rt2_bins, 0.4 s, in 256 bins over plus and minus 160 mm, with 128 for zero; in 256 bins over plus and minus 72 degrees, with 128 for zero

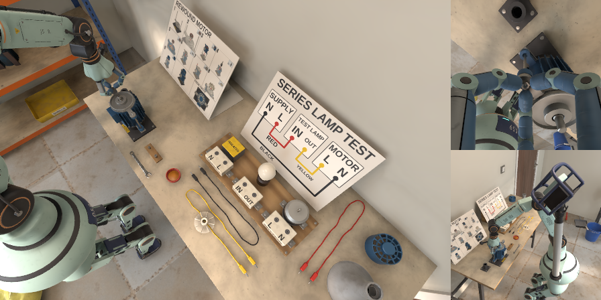R 386 255 154, 1 0 -100, 31 -95 1, 13, tips 0 -14 132, 13 7 133, -13 7 133. Base. Camera 328 -475 865, 28 33 -90, 76 -65 0

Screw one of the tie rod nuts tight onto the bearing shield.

0 128 128 128 128 128 211 232 128 128 128 128 128 128 128 128 128 128 128 128
